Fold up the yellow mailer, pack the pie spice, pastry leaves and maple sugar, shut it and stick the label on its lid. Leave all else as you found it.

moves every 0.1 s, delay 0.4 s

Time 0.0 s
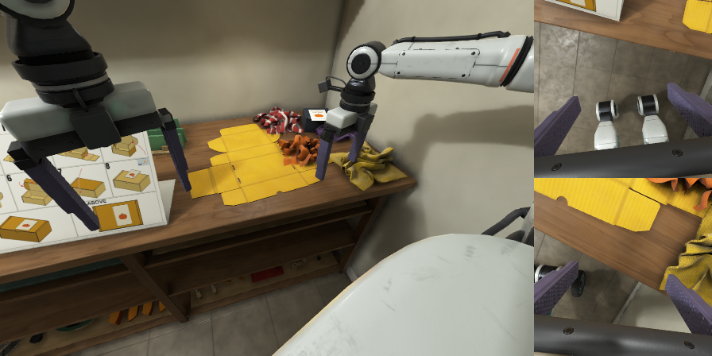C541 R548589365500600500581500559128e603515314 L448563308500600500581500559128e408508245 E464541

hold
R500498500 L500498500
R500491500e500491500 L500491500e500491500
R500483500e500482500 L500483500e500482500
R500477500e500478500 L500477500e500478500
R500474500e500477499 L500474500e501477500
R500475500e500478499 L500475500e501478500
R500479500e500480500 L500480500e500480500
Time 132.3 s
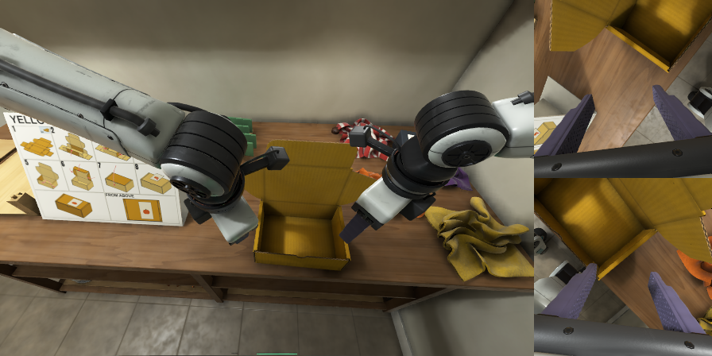C549 R548598303500599511582494556076e618516273 L475595305489595528564528428086e412504292 E500549

R507486492496519500500 L464489489492472494500
R504492496498510500500 L479494494495483497500
R502498499499503500500
hold
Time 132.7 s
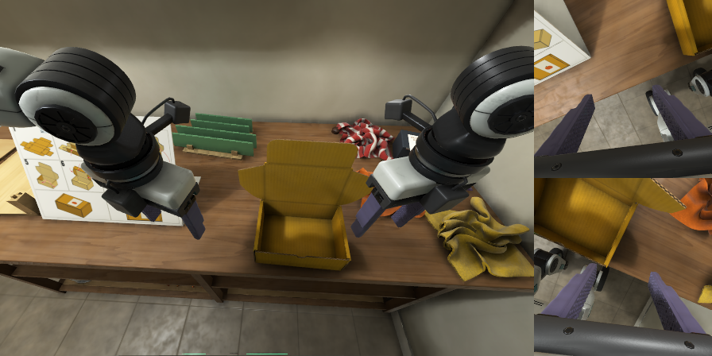C549 R552589298500600504598499518076e622514268 L453588298494599508596508474086e385507275 E500549

R500501500
L499501500
hold
R500500500
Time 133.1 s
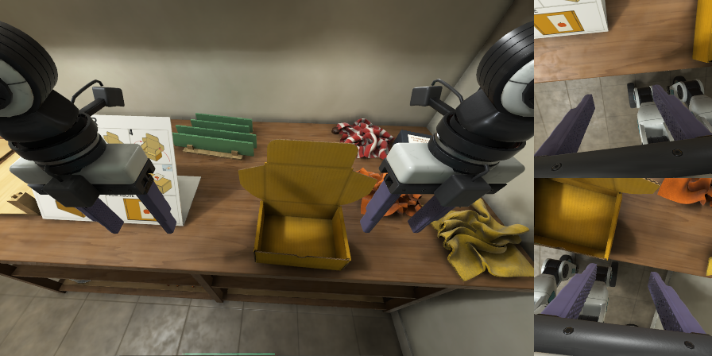C549 R554584296500600500600500500076e623513265 L444584295500600500600500501086e375512264 E500549

R499500499
R499499499
hold
hold
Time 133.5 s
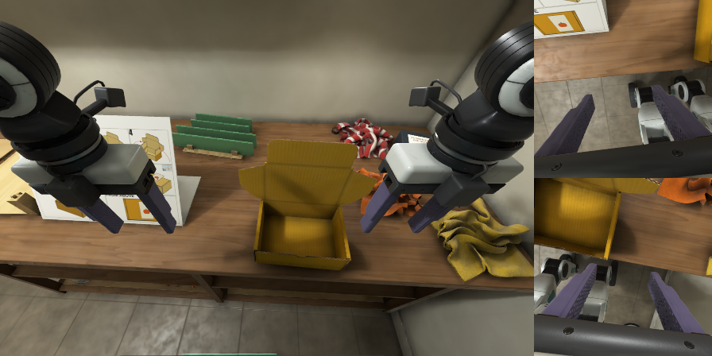C549 R554585295500600500600500500076e623513266 L444585295499600500600501500086e376512264 E500549

hold
B500500502
B499500506
B497500512
B495500519
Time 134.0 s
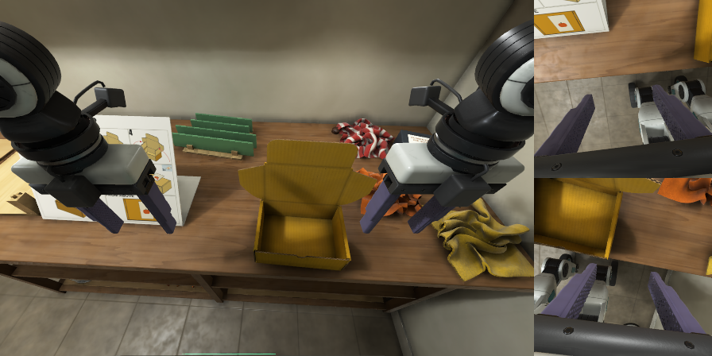C549 R554584295500600500600500500076e623513266 L444585295499600500600501500086e376512264 E500549

B494500527
B493500533
B492500539
B490499544
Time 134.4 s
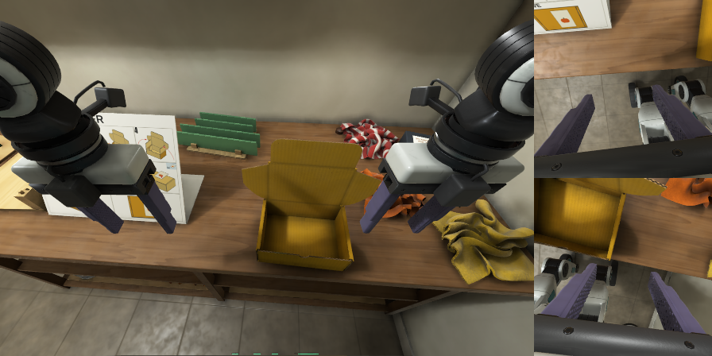C549 R554584295500600500600500500076e623513265 L443585295499600500600501500086e376512266 E500549

R499500500 L499500499 B489499550
B488499556
B487500561
B486500565
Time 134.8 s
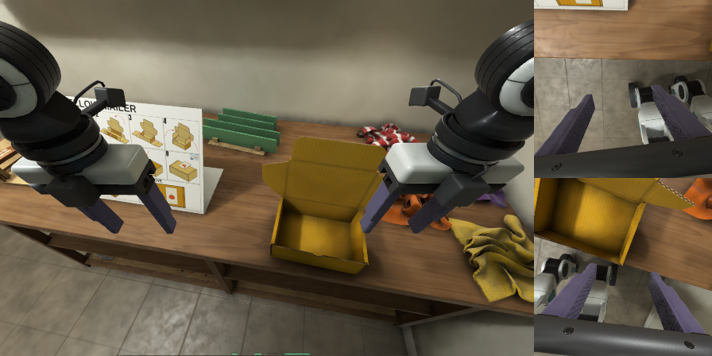C549 R554584295500600500600500500076e623513264 L444585295499600500600501500086e376512267 E500549

R500500500 B485499568
B484498572
B483499576
B483499579
